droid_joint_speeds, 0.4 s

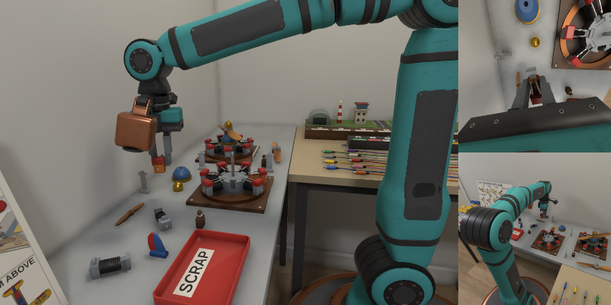R joints -59 -4 109 0 75 -98, 336 469 113, -1 0 -100, -38 -93 0, 21. Camera -307 548 341, 88 -34 -32, -37 -93 -3

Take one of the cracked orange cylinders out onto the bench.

[0.00, 0.07, 0.23, 0.00, -0.30, 0.00, 1.00]
